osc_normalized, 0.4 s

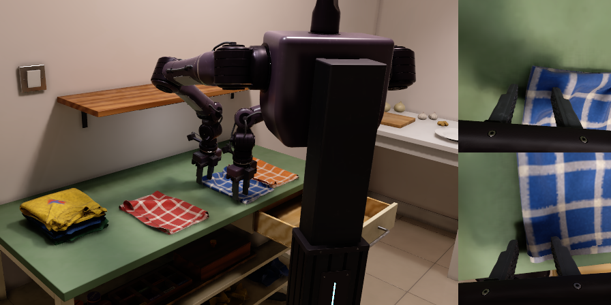R 403 107 810, 10 -2 -100, 58 -81 7, 43. L 560 213 810, 20 5 -98, 57 -82 7, 44. Base. Camera -1062 485 1492, 92 -21 -33, -21 -98 4

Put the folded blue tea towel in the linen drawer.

[0.000, 0.000, -0.083, 0.000, 0.000, 0.000, 0.22, 0.002, 0.003, -0.080, -0.002, 0.005, 0.015, 0.20, 0.000, 0.000, 0.000]
